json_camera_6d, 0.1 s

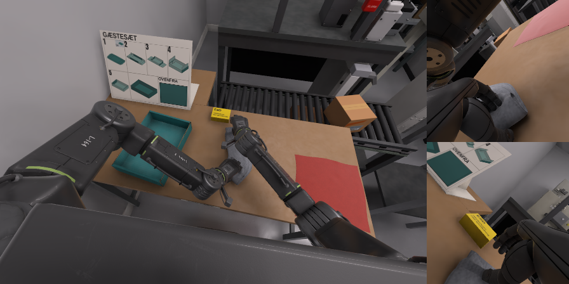R 88 -63 770, -4 14 99, -9 -99 13, 35, tips 13 15 104, 17 64 105, 4 62 105, -11 60 103, -24 63 92. L 77 128 686, 13 38 91, -67 72 -20, 39, tips 12 -13 104, 17 -65 105, 3 -65 105, -11 -66 102, -23 -67 92. Base. Head 8 59. Camera 1472, 0 -52 -86
{"right": {"position": [0.088, -0.063, 0.770], "rotation": [-0.995, 0.083, -0.051, -0.089, -0.987, 0.133], "gripper": 0.035, "thumb": [0.013, 0.015, 0.104], "index": [0.017, 0.064, 0.105], "middle": [0.004, 0.062, 0.105], "ring": [-0.011, 0.060, 0.103], "little": [-0.024, 0.063, 0.092]}, "left": {"position": [0.077, 0.128, 0.686], "rotation": [0.730, 0.586, -0.352, -0.670, 0.715, -0.200], "gripper": 0.039, "thumb": [0.012, -0.013, 0.104], "index": [0.017, -0.065, 0.105], "middle": [0.003, -0.065, 0.105], "ring": [-0.011, -0.066, 0.102], "little": [-0.023, -0.067, 0.092]}, "base": [0.000, 0.000, 0.000], "head": [0.145, 1.027]}

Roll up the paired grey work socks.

{"right": {"position": [0.088, -0.066, 0.769], "rotation": [-0.995, 0.084, -0.050, -0.089, -0.989, 0.114], "gripper": 0.038, "thumb": [0.013, 0.014, 0.104], "index": [0.017, 0.065, 0.105], "middle": [0.003, 0.064, 0.105], "ring": [-0.011, 0.064, 0.102], "little": [-0.023, 0.065, 0.091]}, "left": {"position": [0.077, 0.129, 0.686], "rotation": [0.730, 0.586, -0.352, -0.670, 0.714, -0.201], "gripper": 0.039, "thumb": [0.012, -0.013, 0.104], "index": [0.018, -0.065, 0.105], "middle": [0.003, -0.065, 0.105], "ring": [-0.011, -0.066, 0.102], "little": [-0.023, -0.068, 0.092]}, "base": [0.000, 0.000, 0.000], "head": [0.145, 1.027]}
